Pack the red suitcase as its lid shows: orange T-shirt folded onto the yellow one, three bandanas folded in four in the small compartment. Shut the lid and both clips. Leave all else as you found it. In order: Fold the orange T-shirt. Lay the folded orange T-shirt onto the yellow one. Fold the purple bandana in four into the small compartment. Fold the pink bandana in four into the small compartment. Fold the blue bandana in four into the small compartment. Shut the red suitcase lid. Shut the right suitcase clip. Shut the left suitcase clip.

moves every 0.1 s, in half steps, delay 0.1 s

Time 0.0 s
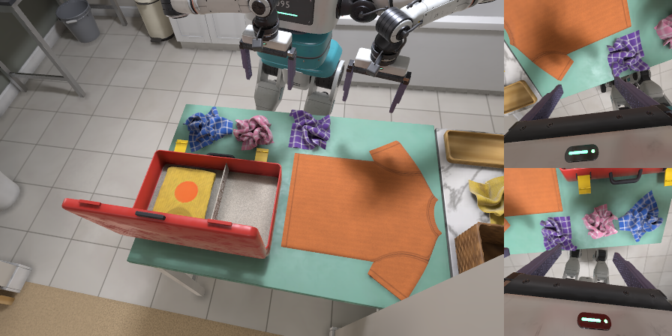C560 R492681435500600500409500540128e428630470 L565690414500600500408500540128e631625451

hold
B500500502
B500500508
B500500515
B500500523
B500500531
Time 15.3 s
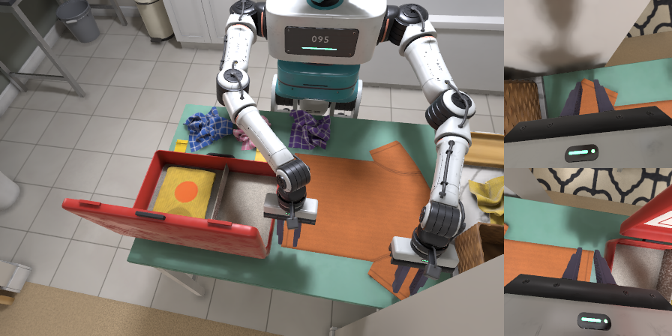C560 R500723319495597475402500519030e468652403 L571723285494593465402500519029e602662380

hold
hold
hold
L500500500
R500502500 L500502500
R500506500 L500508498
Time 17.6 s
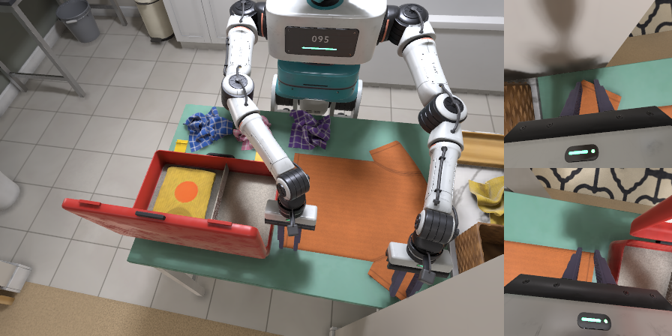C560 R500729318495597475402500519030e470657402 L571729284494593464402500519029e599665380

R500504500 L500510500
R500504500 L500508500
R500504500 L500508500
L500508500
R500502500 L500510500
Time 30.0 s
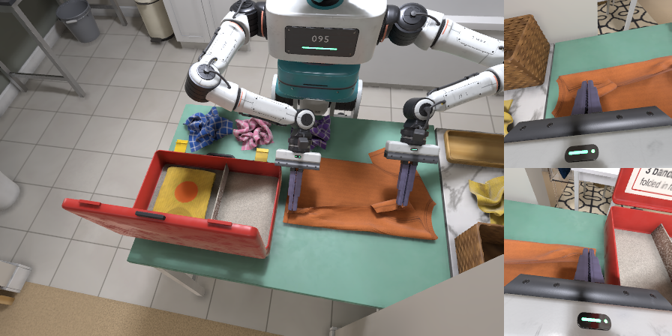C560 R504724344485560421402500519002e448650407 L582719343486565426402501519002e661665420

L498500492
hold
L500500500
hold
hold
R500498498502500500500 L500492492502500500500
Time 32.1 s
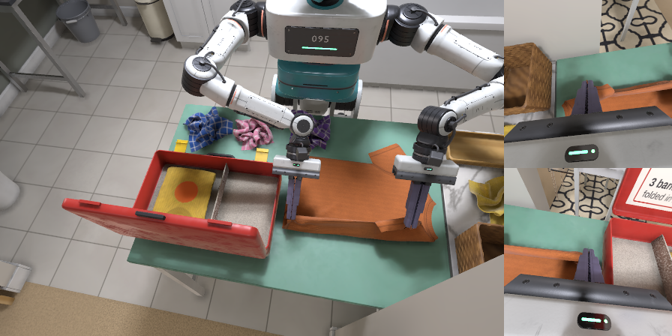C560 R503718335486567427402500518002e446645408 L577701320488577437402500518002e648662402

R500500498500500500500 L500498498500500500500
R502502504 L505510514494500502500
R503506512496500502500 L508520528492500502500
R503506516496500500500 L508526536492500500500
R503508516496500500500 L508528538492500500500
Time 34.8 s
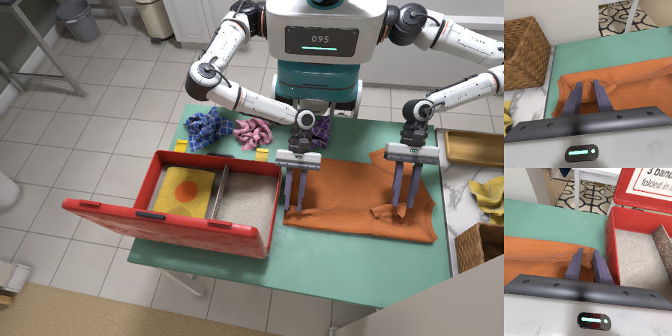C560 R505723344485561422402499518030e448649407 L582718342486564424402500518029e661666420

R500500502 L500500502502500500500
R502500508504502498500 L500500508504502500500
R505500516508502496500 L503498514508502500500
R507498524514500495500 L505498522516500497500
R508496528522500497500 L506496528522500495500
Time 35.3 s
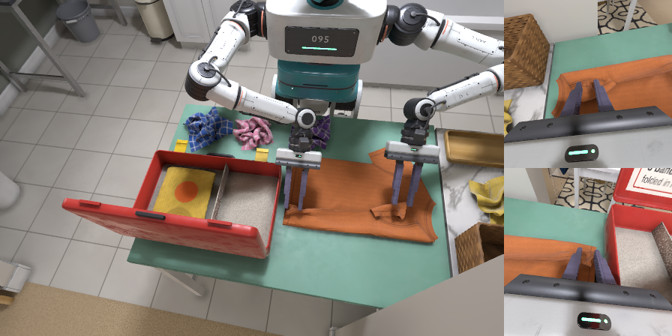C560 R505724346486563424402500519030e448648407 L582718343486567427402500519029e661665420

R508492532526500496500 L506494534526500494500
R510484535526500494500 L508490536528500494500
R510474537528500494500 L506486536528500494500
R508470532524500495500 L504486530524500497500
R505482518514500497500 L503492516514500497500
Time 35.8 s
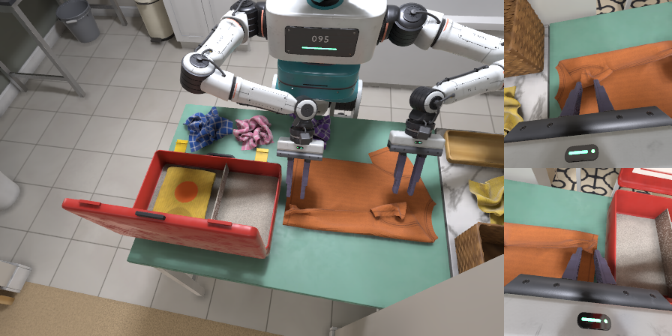C560 R508720355489579440402500519030e445643409 L584716352489582444402500519029e661662419

hold
R500500500
L500500500
R498500494 L498500494
R495500476506500500500 L490502473502500500500
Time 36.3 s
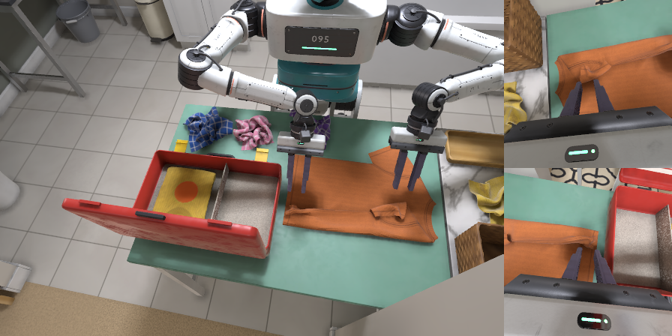C560 R508717357490583445402500519030e445641410 L584715354490586449402500519029e660662418

R491502458510500499500 L483502451506500500500
R491504450512500497500 L478504441508500498500e465502450
R491504450514500497500 L478506441508500498500
R491504452514500497500 L478508443508498500500
R493508456514500497500 L481512449508498500500
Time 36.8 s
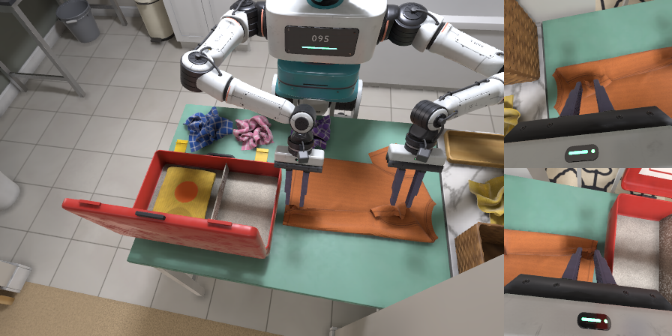C560 R506718345491588454402500519030e446642409 L579716341491589455402500519029e653663407

R494510462514500497500 L485514455506500498500
R494514470514500497500 L490520465508500498500
R497522478512500497500 L492528472508500498500
R497530482510500497500 L495538478508500498500
R497536488508500498500 L495544486508500500500
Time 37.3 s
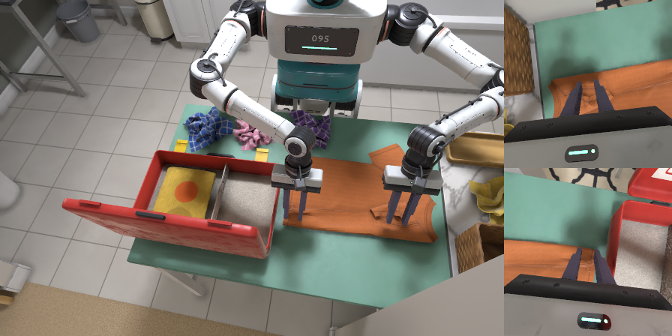C560 R504723337493594466402500519030e451646407 L576722330493592462402500519029e644665398

R498534494506500500500 L498540494508500500500
R500522504 L500524506
R503508510 L503508516
R503500514 L505500524
R503500516 L506502526
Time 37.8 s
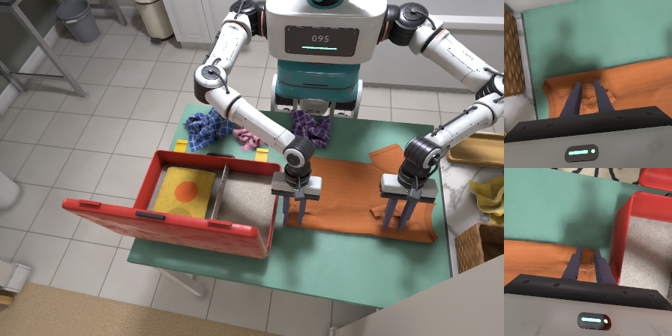C560 R504729337494595470402499519030e453651406 L576729331494594466402500518029e641668397

R501502516 L506502526
R503502518 L506502528
R503502518 L506502530
R503502518 L506502530e517492513
R503502520 L506502532
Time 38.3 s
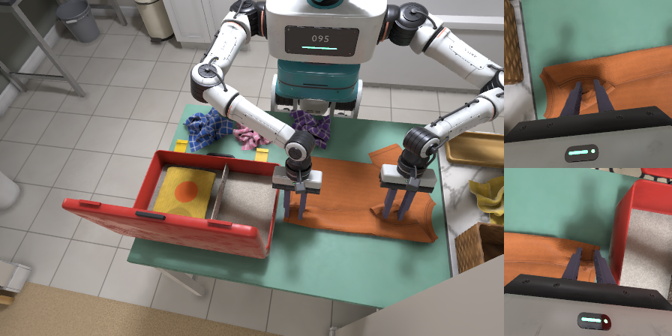C560 R505729342493595469402499519030e451650406 L578730339494594466402500518029e646668401

R503502522 L506500532
R505502522 L508502534
R505504522 L506502536502500500500
R505504522 L506502536504500500500
R503502522 L506500536
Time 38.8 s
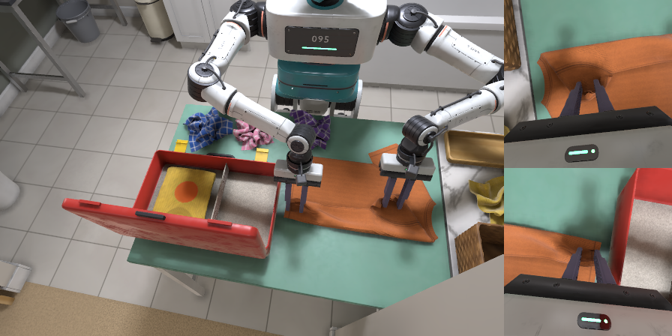C560 R506730348493595469402499519030e449649407 L579730348494594467402500518029e650667405

R503500522 L508500536
R503500520 L508500534502500500500
R503500516502500498500 L506502532504500500500
R503498514504500498500 L506502530504500498500
R503492514506500500500 L506500528504500498500
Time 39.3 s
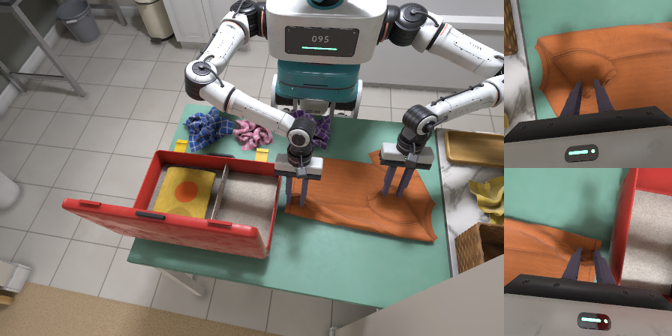C560 R507730353494595470402500519030e447649408 L581730357494595469402500518029e654666409

R503486512 L505496524506500500500
R503484510504500500500 L505488520508500500500
R502482508504500498500 L505482518508500498500
R500482506504500498500 L505478516508500498500
R500482508504500500500 L505476514508500498500
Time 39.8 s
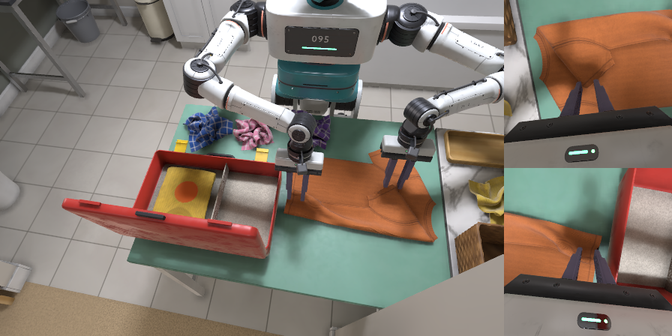C560 R508726356495596474402500519030e446647408 L583727363495597474402500518029e655665410

R502482504504500500500 L505476512508500500500
R502484502 L503480510506500500500
R500490502 L502488506
L500496502502500500500
hold
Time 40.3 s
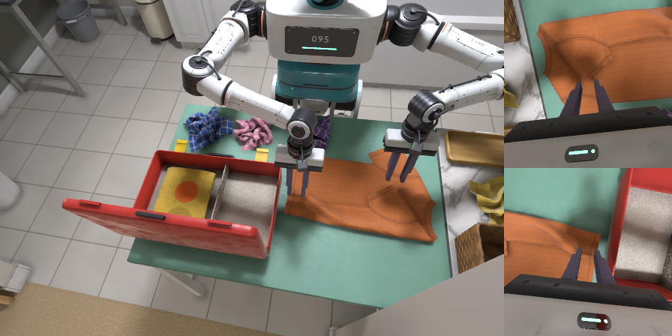C560 R508722357495597476402500519030e446645409 L583722366496598479402500518029e655663410

hold
R500500500502510498506 L502500506500510500500
R500500500502520498500 L505500514500520500500
R500500500502524498500 L505500518500524500500
R500500500504526496500 L505500520500526500500
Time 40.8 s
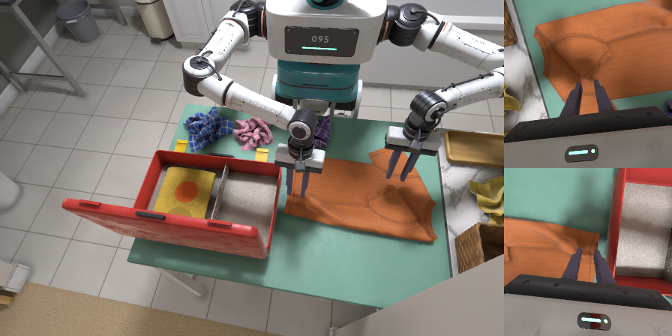C560 R508722357494597477404501528030e447645408 L584722368494598480404500528029e656663411

R498500500504528496500 L505500520500530500500
R498498502504530496500 L507498522500532500500
R500498502502532496500 L507498524500532500500
R500498502502532494500 L507498524500532500500
R498500500504534494500 L505500524500534500500
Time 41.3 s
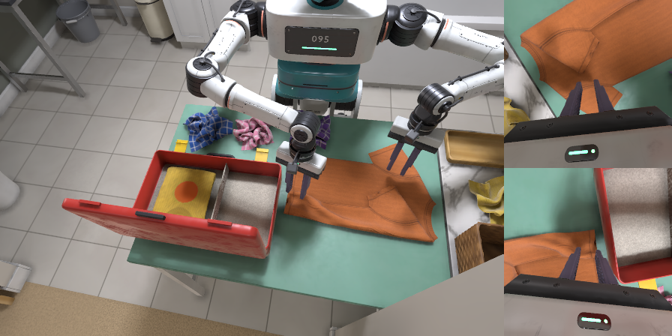C560 R508722357492598482416503554036e449646407 L586722374489598482416500554029e660661418

R498500500504536496500 L507500524500536500500
R500498500504536496500 L507498524500536500500
R498498500504536494500 L508498526500536500500
R498500502504536494500e502496500 L508498528500538498500
R498500502504536494500 L508498526500538500500
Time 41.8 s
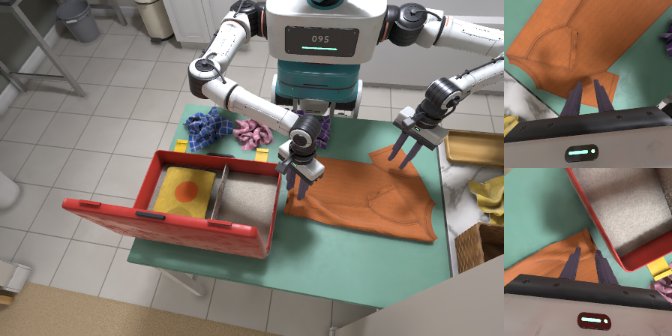C560 R507721357493599488439505579036e450646407 L588721380483598487439500579029e664659425

R500498500504536496500 L508500526502536500500
R500498500504536496500 L508500526502536500500
R500498500504536494500 L508498526500536500500
R498498502504536494500 L508498526500536500500
R498500502504534496500 L507498524500536500500
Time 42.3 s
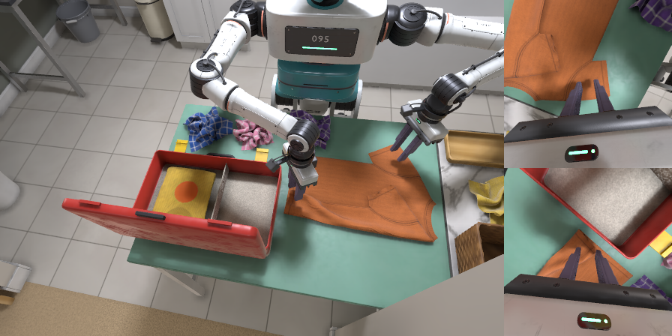C560 R507721357495600494470504595036e451646407 L590721387480598493469500595029e667657431

R498500500502532496500 L507500524500534500500
R500500500502532496500 L507500524500532500500
R500498502504532496500 L505498522500532500500
R500498502504530496500 L505498520500530498500
R500500500502526496500 L507500520500526498500
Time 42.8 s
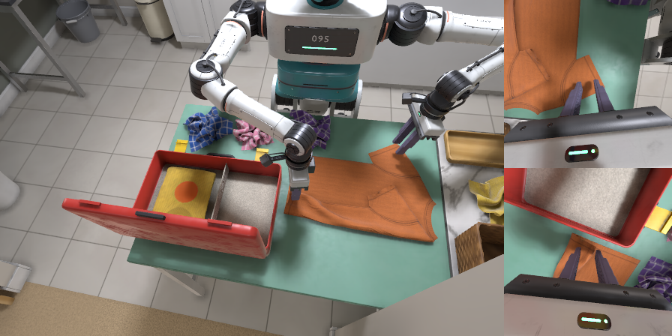C560 R507721358498600498501502600036e451647407 L591721394479598500501501600029e668656436

R498500500502524496500 L507500518500524500500
R498498500502522496500 L505498516502522500500
R500498500502514498500 L501500510502514500500
L500500502
hold
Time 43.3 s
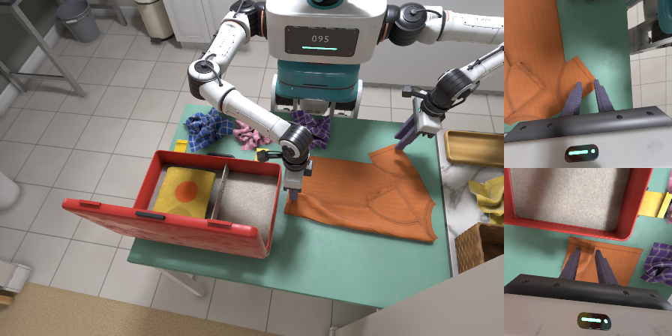C560 R507721358500600500519500598036e450647407 L592721397480598504519500598029e668656437

hold
R500510502
R500520504
R498526504
R500526504
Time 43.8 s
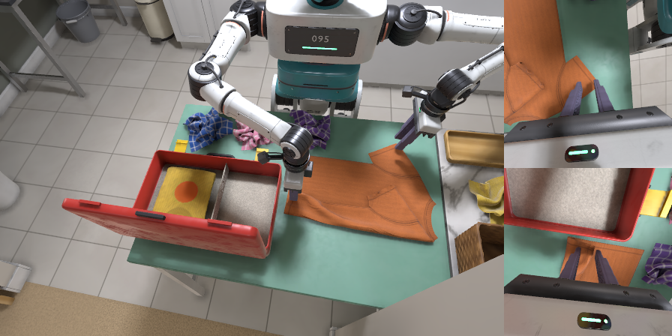C560 R507723358500600500518500598036e450648407 L593721397480598504519500598029e668656437

R500528506
R500528506498500500500
R500526506
R500522506
R500512502
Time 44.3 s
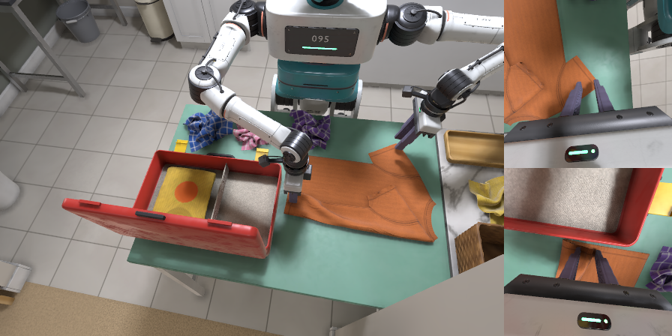C560 R507731360500600500518500598036e449652407 L593720397480598504518500598029e668656437

R500504500
hold
R500500500500500500492
hold
hold
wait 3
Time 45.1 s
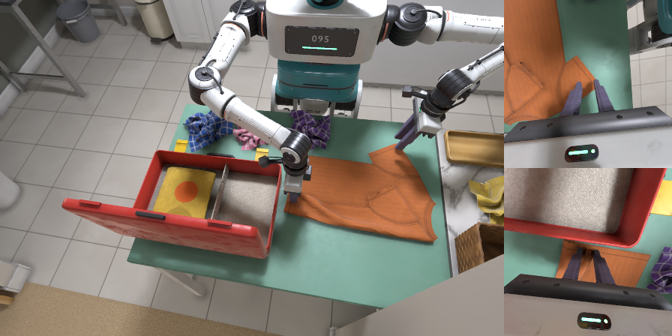C560 R507731360500600499519501598028e449653407 L593721397480598504518500598029e668656437

R500502502500500500495
hold
hold
hold
R500500500502500500493
hold
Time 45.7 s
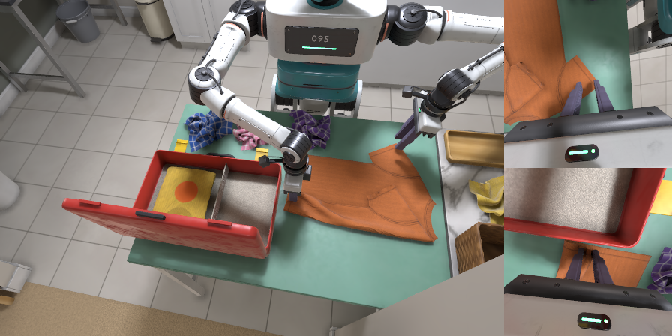C560 R507732360500600499519501598023e449653407 L593721397480598504518500598029e668656437

hold
hold
R500502500500500500494
hold
hold
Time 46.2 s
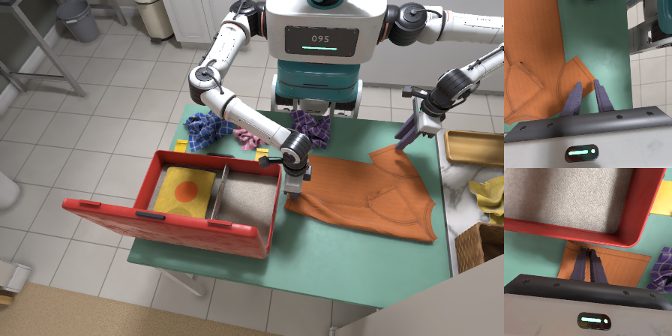C560 R507731360500600500519500598011e449653407 L593720397480598504518500598029e668656437

R500500500
R500500500500500500497
hold
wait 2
R500500500500500500495
hold
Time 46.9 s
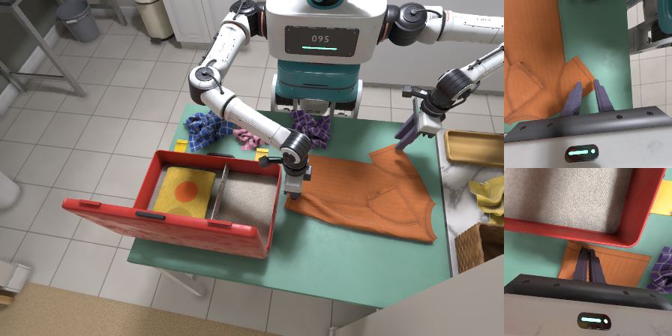C560 R507731360500600500519500598006e449653407 L593721397480598504518500598029e668656437

hold
R500502500
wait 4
R500494496
R499486490
R497482486
R497482484
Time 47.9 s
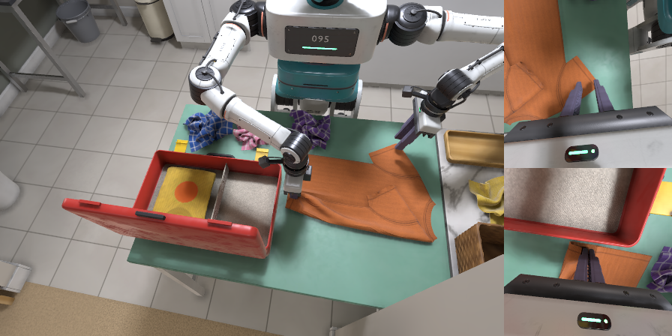C560 R507730359500600500519500598004e449652407 L593721397480598504518500598029e668656437

R497484484
R497484482
R497486478
R497486476
R496488472
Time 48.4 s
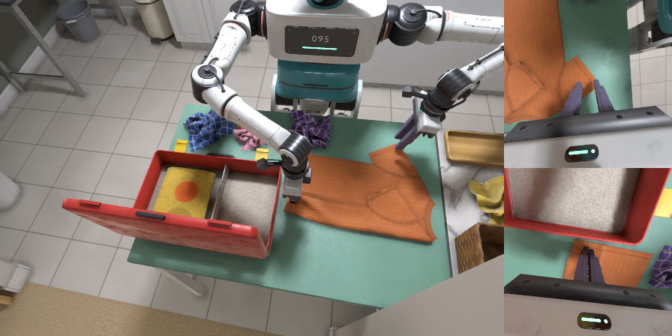C560 R506726354500600500519500598004e452651406 L593720397480598504518500598029e668656437

R494490466
R494492466
R494492468
R496492474
R497496480
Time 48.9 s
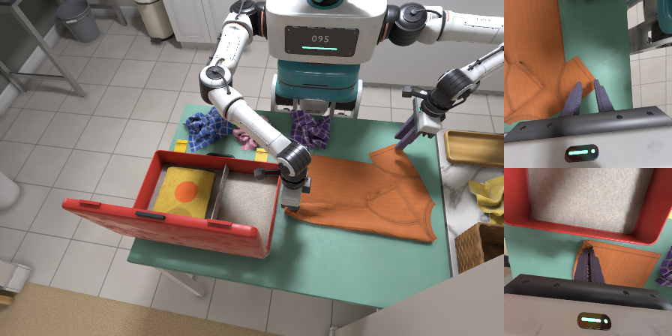C560 R505723346500600500519500598004e457651404 L593720397480598504518500598029e668656437

R497502488
R498508496
R500516502
R502522506
R503524510
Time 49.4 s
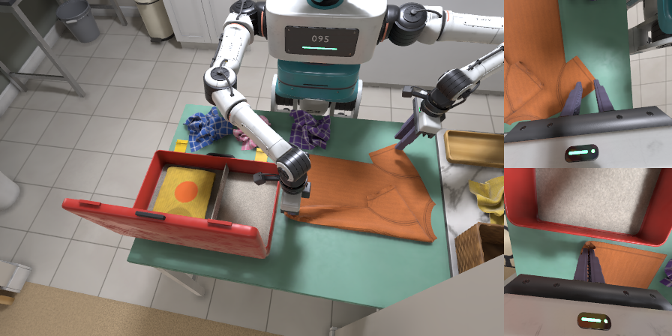C560 R504724343500600500519500598004e460652404 L593720397480598504519500598029e668656437

R503522510
R500514506
hold
hold
hold
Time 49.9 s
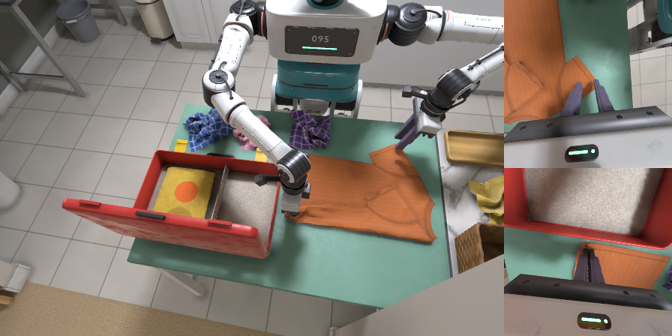C560 R505729345500600500519500598004e458654404 L593721397480598504518500598029e668656437

R500506500500500500509 L500500500500500500492
R500510500500500500529
hold
hold
hold
hold
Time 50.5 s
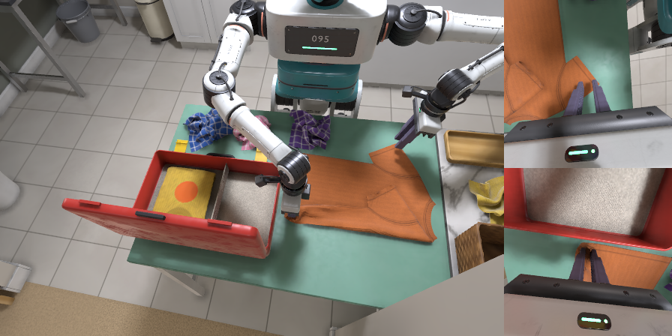C560 R505730345500600500519500598025e458654404 L593720397480598504518500598021e668656437

hold
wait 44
R500496500
R501474510 L500504502
R503452522 L500506504
R508454536 L500506504498500498500
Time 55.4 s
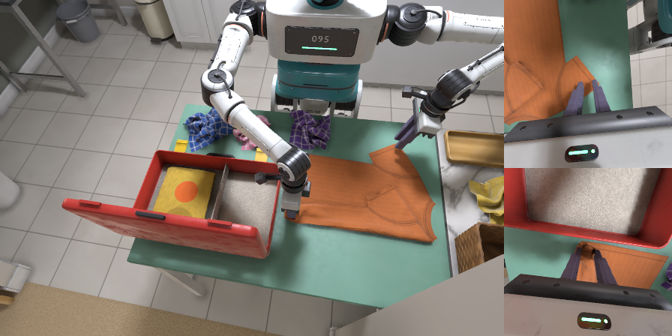C560 R505726347500600500519500598033e457653404 L593721398480598504518500598021e669656437

R511472549502500500490 L500508504
R514486565e469476512 L500510504500500498500
R515490579e461478516 L502508504500500498500
R518492591 L502508504
R520494597 L500508504500500496500
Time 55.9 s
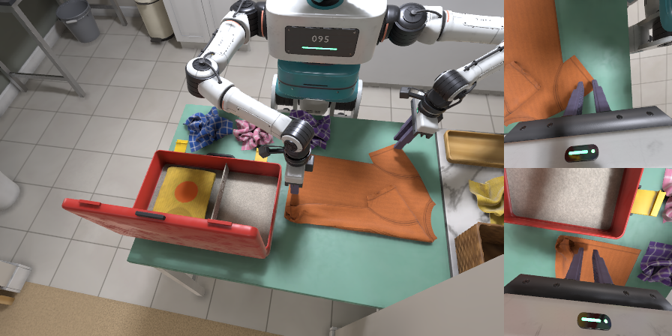C560 R508720363500600500519500598023e449646407 L593723399481598503519500598021e669656437

R520496595 L500510504
R518500589 L500510504
R517512581 L502508504498500498500
R514524571 L502508504
R512534563 L500508504500500498500
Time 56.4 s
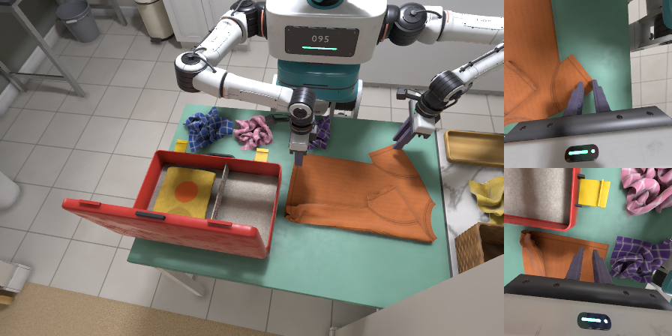C560 R513721387500600499519501598023e442644411 L593726400484599502519501598021e668656437

R511536551 L500506502
R508524530
R503508510
hold
L500500500
R500500500 L500502500
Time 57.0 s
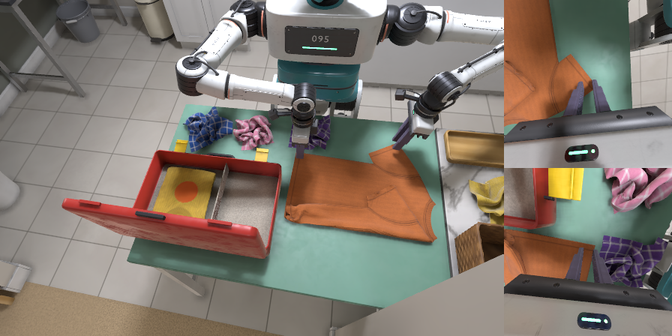C560 R515727396500600500519500598023e442647410 L593727400484599503519500598021e668656437

R500508502 L500508502
R500518502 L500516502
R500522504 L500518500500500498500
R500518504 L500518500
R500510502
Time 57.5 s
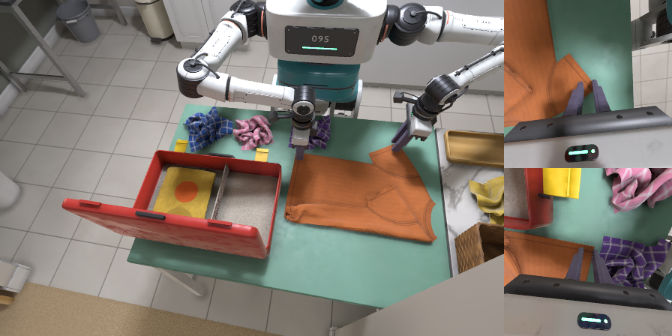C560 R515730397500600500519500598023e442648410 L593730400485599503519500598021e668657436

R500504500 L502504500
hold
L500500500
hold
R500502500 L500502500
R500504500 L500504500
R500504500 L500504500
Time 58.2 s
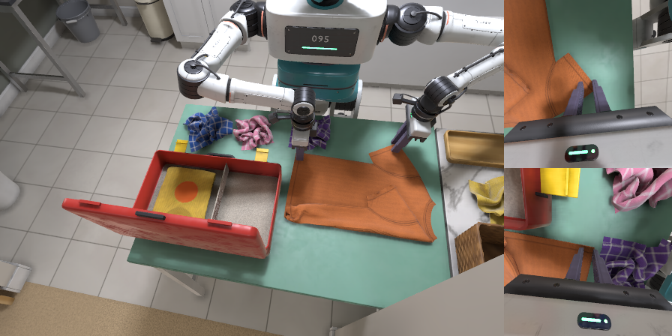C560 R515731397500600500519500598023e442649410 L593731400485599502519500598021e668657436

R500504500 L500504500
R500504500 L500506500
L500506500
R500504500
hold
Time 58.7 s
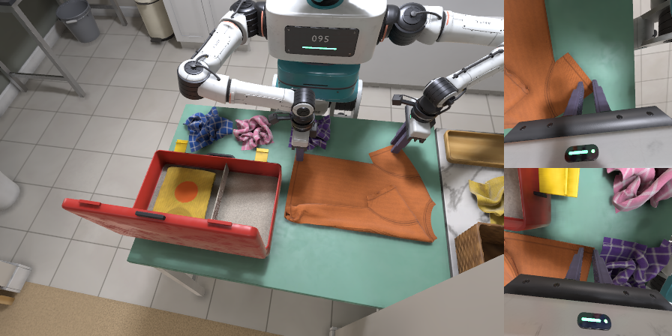C560 R515732397500600500519500598023e442650410 L593732400485599502519501598021e668657436

hold
R500504500 L500506500
hold
R500506500500500500494 L500504500502500500495
L500504498
R500504498502500500490 L500506496500502500490
R500504496 L500504494500502500490
R500506496500500500497 L500504496502500500497
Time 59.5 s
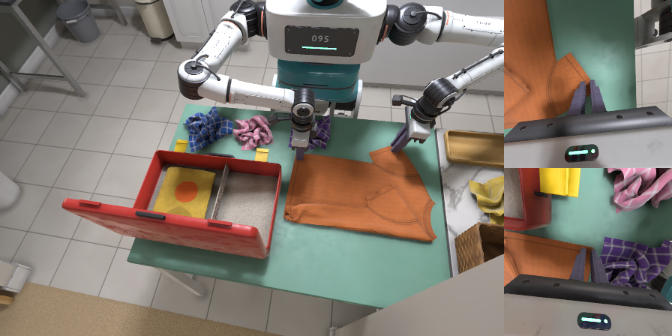C560 R514732397500600500519500598013e442650410 L593732400485599502519501598011e668657436

R498506494 L498506496
R498504494500500500497 L498504496500500500497
R498504492 L500504494
R500504494502500500495 L500506494
R500506494 L500506494
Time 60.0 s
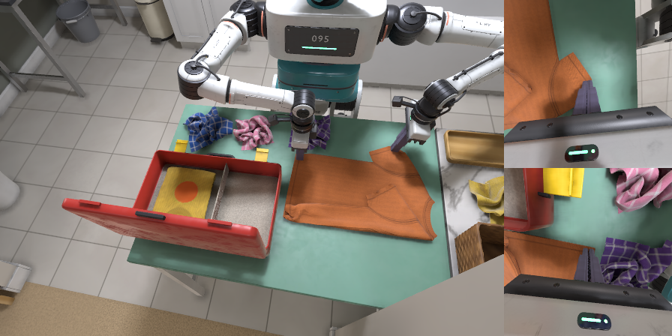C560 R514732396500600500519500598000e442650410 L593732399485599503519500598000e668658434

L500504494
R498506496
L500506498
L500506498
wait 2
R500500496 L500498496500500498500
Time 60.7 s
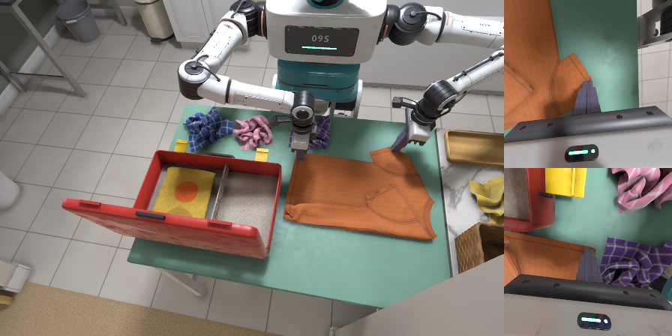C560 R514732395500600500519500598000e442650410 L593732398485599503519500598000e668658434

R500494496 L500492496500500496500
R502488496 L500486496500500496500
R502482498498500500533 L500480496500500494533
R502482498 L500480496498498494500
R500486498 L500486496498498496500
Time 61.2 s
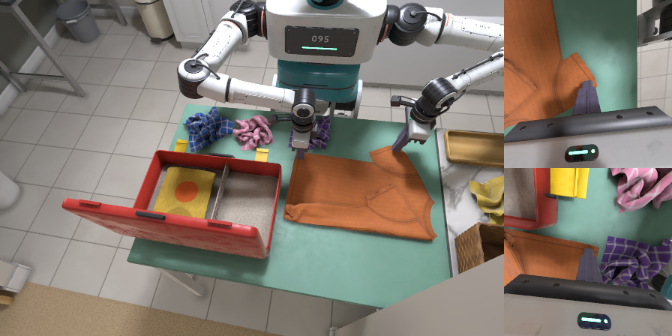C560 R515729394500600500519500598002e442649410 L593728397489599502519500598003e667659431

L500492498500500498500
R500498500
hold
hold
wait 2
R500506500 L502508498500500494500
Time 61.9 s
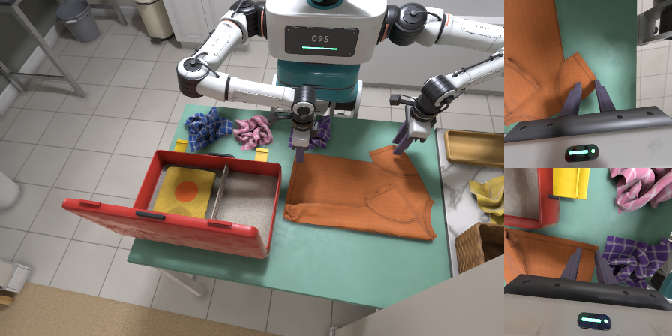C560 R514728394500600500519500598033e442648410 L593727397491600502518500598033e666659430

R500512500 L502516498497500488500
R498516498 L502520496497500488500
R498514498 L502518496497500488500
R500510500 L502512498
L500504500
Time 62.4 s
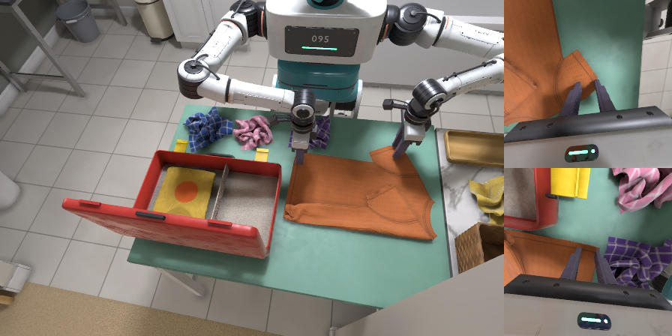C560 R514731394500600500519500598033e442649410 L593731396499600500518500598033e664662424

hold
hold
hold
R498504500 L500504500
R498506500 L500506500
R500508500 L500506500
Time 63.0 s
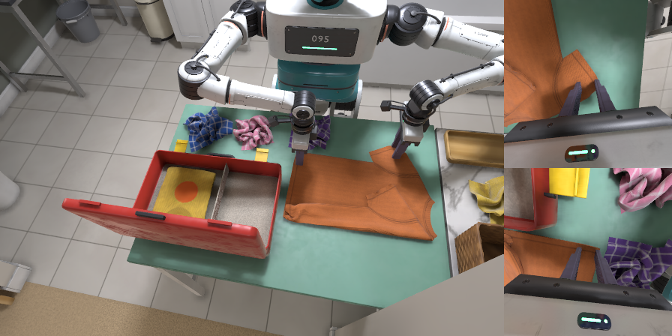C560 R514732394500600500519500598033e442650410 L593732396500600500518500598033e663663423

R500506500 L500506500
R500506500 L500506500
R500508500 L500506500
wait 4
R500506500
R500506500502500500494 L500504498500500500494
R500506498
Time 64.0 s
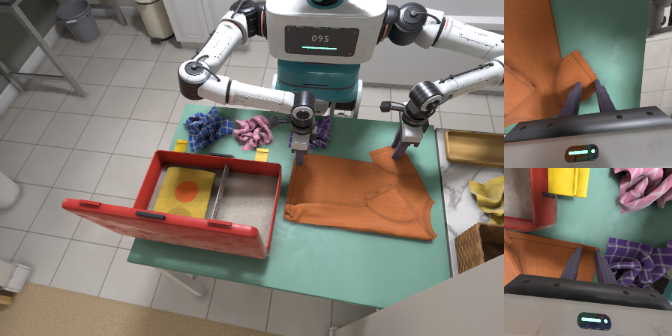C560 R514732394500600499519501598033e442650410 L593732396500600500518500598033e663663423

R500506496500500500490 L500504496500500500490
R500506494 L500506494
R500508494500500500490 L500506494500500500492
R498508496500500500494 L500504496
R498506496500500500490 L500504496500500500496
